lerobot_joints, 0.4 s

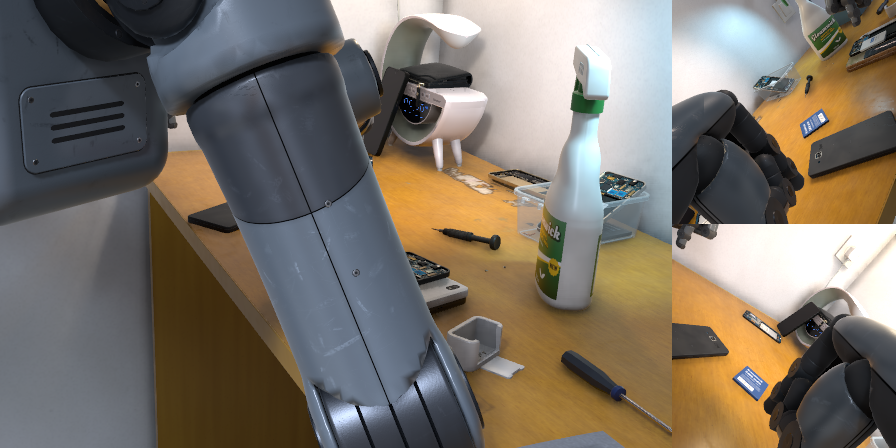R joints 1 30 -41 137 2 -57 25, 466 -20 113, 35 24 -91, 76 50 42, 0, tips 25 42 81, 23 47 124, 6 44 75, -13 40 67. L joints 19 78 -19 96 129 -60 -66, 546 313 113, 13 -31 -94, -35 87 -34, 0, tips 24 -43 81, 23 -47 124, 6 -44 75, -13 -40 67. Torso joints 569. Base. Camera -295 -581 377, 77 55 -32, 59 -81 4
{"right_j1.pos": 1.0, "right_j2.pos": 29.9, "right_j3.pos": -40.7, "right_j4.pos": 137.1, "right_j5.pos": 1.7, "right_j6.pos": -57.1, "right_j7.pos": 24.6, "right_grip.pos": 0, "right_thumb_x.pos": 24.5, "right_thumb_y.pos": 42.4, "right_thumb_z.pos": 81.1, "right_index_x.pos": 23.4, "right_index_y.pos": 46.5, "right_index_z.pos": 123.5, "right_middle_x.pos": 5.6, "right_middle_y.pos": 44.0, "right_middle_z.pos": 75.4, "right_ring_x.pos": -13.1, "right_ring_y.pos": 40.4, "right_ring_z.pos": 66.7, "left_j1.pos": 19.0, "left_j2.pos": 77.5, "left_j3.pos": -18.8, "left_j4.pos": 96.5, "left_j5.pos": 128.8, "left_j6.pos": -59.8, "left_j7.pos": -66.0, "left_grip.pos": 0, "left_thumb_x.pos": 23.6, "left_thumb_y.pos": -43.0, "left_thumb_z.pos": 80.8, "left_index_x.pos": 23.4, "left_index_y.pos": -46.6, "left_index_z.pos": 123.6, "left_middle_x.pos": 5.6, "left_middle_y.pos": -44.1, "left_middle_z.pos": 75.3, "left_ring_x.pos": -13.1, "left_ring_y.pos": -40.2, "left_ring_z.pos": 66.6, "t1.pos": 569.1, "forward.pos": 0.0, "left.pos": 0.0, "turn_left.pos": 0.0}

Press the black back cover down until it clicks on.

{"done": true}
